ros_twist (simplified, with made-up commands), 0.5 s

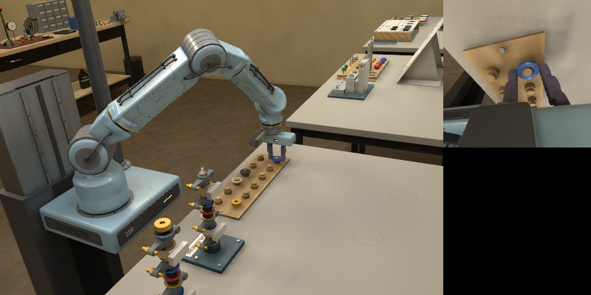R 409 436 33, 0 0 -100, 100 -1 0, 34. Base. Camera 911 -698 666, -47 77 -43, 87 49 -9

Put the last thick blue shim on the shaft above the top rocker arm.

twist: {linear: {x: 0.005, y: -0.104, z: 0.119}, angular: {x: 0.00, y: 0.00, z: -0.33}}
gripper: {position: 0.025}
cmd_vel: {linear: {x: 0.000, y: 0.000}, angular: {z: 0.000}}
